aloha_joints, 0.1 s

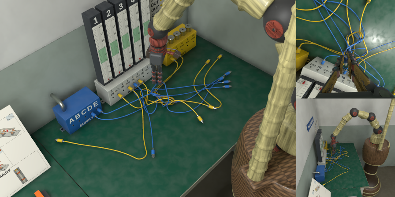R joints -21 37 29 80 3 31 -35, 623 240 112, 3 4 -100, -81 59 0, 12. Torso joints 330. Base. Camera -404 604 1186, 64 -19 -74, -35 -93 -6
[-0.372, 0.647, 0.504, 1.398, 0.049, 0.545, -0.614, 0.09, 0.330, 0.000, 0.000, 0.000]

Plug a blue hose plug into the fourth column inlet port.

[-0.370, 0.727, 0.468, 1.308, 0.022, 0.586, -0.315, 0.00, 0.330, 0.000, 0.000, 0.000]
